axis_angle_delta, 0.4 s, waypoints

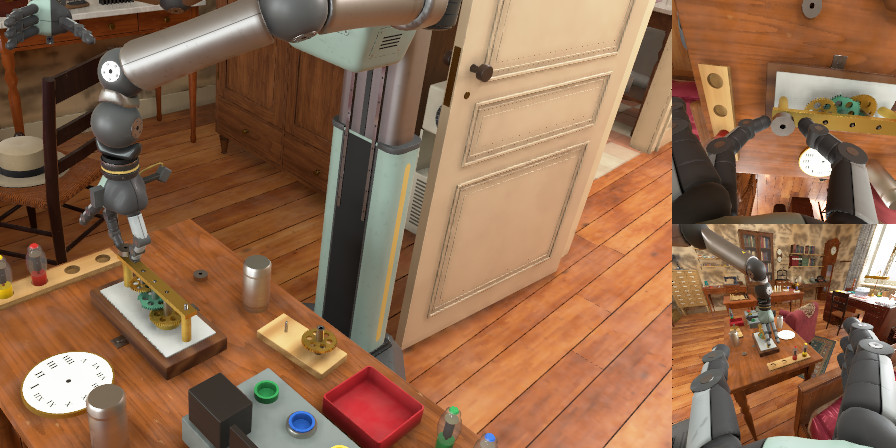R 536 -347 357, 41 91 -7, 91 -40 8, 126, tips 0 -75 145, 23 74 147, 0 74 147, -23 74 147. L 628 85 118, 0 0 -100, -3 100 0, 31, tips 0 26 145, 23 -102 129, 0 -23 146, -23 -103 129. Base. Camera 1090 978 791, -64 -57 -52, -71 70 10

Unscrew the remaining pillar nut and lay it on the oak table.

right position: 0.0 0.0 0.0
left position: 0.0 0.0 0.0; rotation: -0.01 -0.01 -1.00 50.9; gripper: 3.1; thumb: 0.0 0.0 0.0; index: 0.0 0.0 0.0; middle: 0.0 0.0 0.0; ring: 0.0 0.1 0.1
base: 0.0 0.0 0.0
